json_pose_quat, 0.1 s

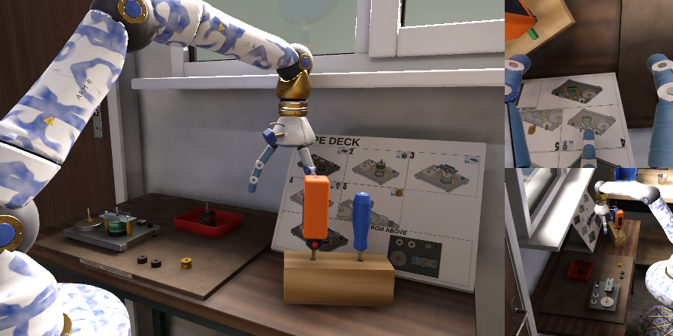R 580 -6 176, -1 0 -100, 21 98 0, 142, tips 0 -82 146, 71 41 147, -71 41 146. Base. Camera 45 -561 377, 60 77 -20, 79 -62 -1
{"arm": {"position": [0.580, -0.006, 0.176], "rotation": [0.006, -0.105, -0.994, 0.000], "gripper": 0.142, "thumb": [0.000, -0.082, 0.146], "index": [0.071, 0.041, 0.147], "middle": [-0.071, 0.041, 0.146]}, "base": [0.000, 0.000, 0.000]}

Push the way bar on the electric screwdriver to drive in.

{"arm": {"position": [0.579, -0.007, 0.131], "rotation": [0.003, -0.105, -0.994, 0.000], "thumb": [0.000, -0.083, 0.147], "index": [0.071, 0.041, 0.146], "middle": [-0.071, 0.041, 0.147]}}
